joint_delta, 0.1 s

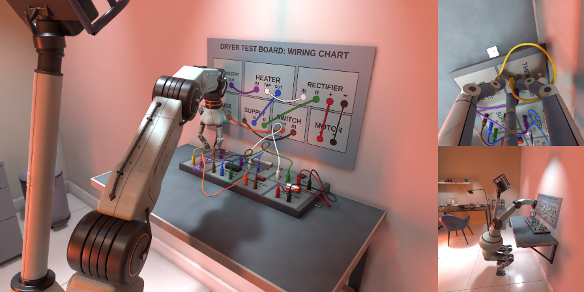R joints -27 34 50 -7 83 74, 576 265 70, 0 -1 -100, 69 -73 0, 22, tips 0 -19 146, 16 10 147, -16 9 146. Torso joints 19. Base. Camera -260 -480 505, 71 61 -36, 65 -76 1

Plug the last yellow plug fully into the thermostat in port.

R499500492500508500501t500501500i500500499m500500500
